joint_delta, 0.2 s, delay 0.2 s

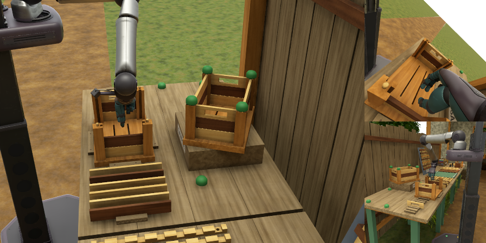R joints 26 93 -49 85 -96 -86 -7, 287 -286 154, 0 0 -100, 21 98 0, 21, tips 15 29 124, 24 65 125, 7 65 125, -10 40 66, -22 39 59. Torso joints 990. Base. Camera -93 -1647 977, 36 78 -51, 91 -42 1

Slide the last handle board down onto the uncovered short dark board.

R402433511632518512491499t500500500i500500500m500500500r500500500l500500500 T498 B500500500
